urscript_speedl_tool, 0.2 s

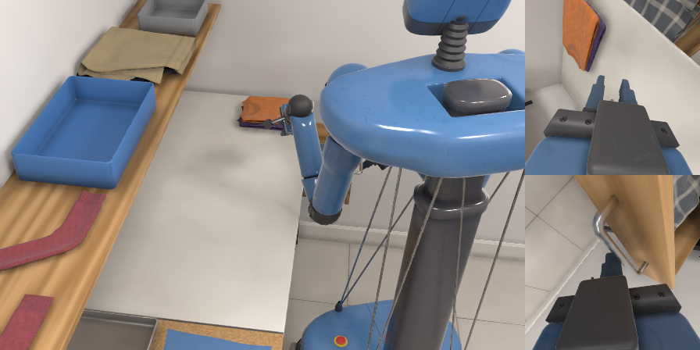R 403 1418 1884, -50 79 36, -64 -62 45, 0. L 95 1193 1791, -17 76 62, 19 65 -74, 30. Base. Camera 2083, 1 62 79, 100 -2 0

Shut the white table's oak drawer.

speedl(in_tool([0.063, 0.093, 0.074, 0.00, 0.00, 0.00]), a=5) # right
rq_move(255) # right
speedl(in_tool([0.000, 0.000, 0.000, 0.00, 0.00, 0.00]), a=5) # left
rq_move(174) # left
set_base([0.000, 0.000, 0.00])
